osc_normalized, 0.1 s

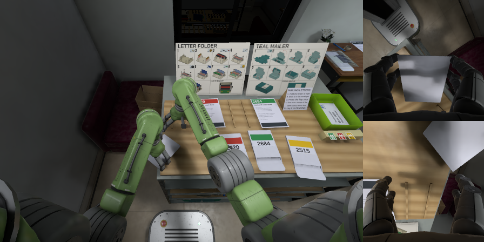R 530 15 85, 3 11 -99, -16 98 10, 126, tips 18 -74 146, 18 74 147, -18 74 146, -18 -74 146. L 368 119 67, -8 6 -99, 61 79 0, 99, tips 18 58 147, 18 -57 147, -18 -57 147, -18 58 147. Base. Head 0 55. Camera 105 1 732, 57 0 -82, 0 -100 0

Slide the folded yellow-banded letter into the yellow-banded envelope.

[0.036, 0.069, -0.005, -0.036, 0.022, -0.137, -1.00, 0.000, 0.000, 0.000, 0.000, 0.000, 0.000, 0.000, 0.000, 0.000, 0.000, 0.000, 0.000, -0.104, 0.028, -0.008, -0.013, -0.011, 0.116, -0.33, 0.000, 0.000, 0.000, 0.000, 0.000, 0.000, 0.000, 0.000, 0.000, 0.000, 0.000, 0.000, 0.000, 0.000, 0.000, 0.000, 0.000]
